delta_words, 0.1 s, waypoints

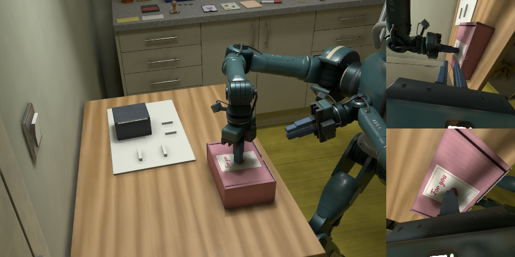R 97 675 899, 0 100 1, 56 -1 83, 0. L 245 615 930, -95 24 -18, 23 97 5, 14. Base. Camera 760, -2 54 84, 100 5 0

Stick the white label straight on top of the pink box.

R right 25 up 10 away 5 tipaway 0 L up 1 near 1 tipaway 0 B500500500
